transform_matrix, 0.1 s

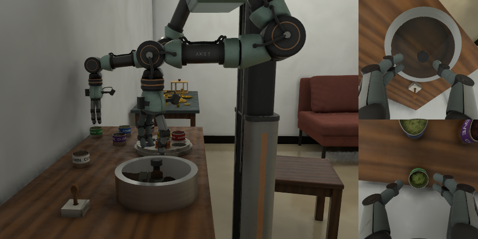R 503 -312 87, 0 1 -100, -8 100 1, 62, tips 0 -41 146, 12 39 146, -12 39 146. L 238 268 133, 0 -1 -100, -50 86 -1, 61, tips 0 40 145, 12 -39 146, -12 -38 146. Base. Camera 211 1070 373, -5 -98 -21, -100 5 -1
right matrix: -0.997 -0.079 -0.005 0.503 -0.079 0.997 0.007 -0.312 0.004 0.007 -1.000 0.087; gripper: 0.062; thumb: 0.000 -0.041 0.146; index: 0.012 0.039 0.146; middle: -0.012 0.039 0.146
left matrix: -0.865 -0.502 0.002 0.238 -0.503 0.865 -0.005 0.268 0.001 -0.006 -1.000 0.133; gripper: 0.061; thumb: 0.000 0.040 0.145; index: 0.012 -0.039 0.146; middle: -0.012 -0.038 0.146
base: 0.000 0.000 0.000

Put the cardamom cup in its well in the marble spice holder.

right matrix: -0.997 -0.079 -0.001 0.509 -0.079 0.997 0.000 -0.313 0.001 0.000 -1.000 0.076; gripper: 0.063; thumb: 0.000 -0.040 0.146
left matrix: -0.865 -0.503 0.003 0.238 -0.503 0.865 -0.006 0.268 0.000 -0.006 -1.000 0.133; gripper: 0.062; middle: -0.012 -0.039 0.146
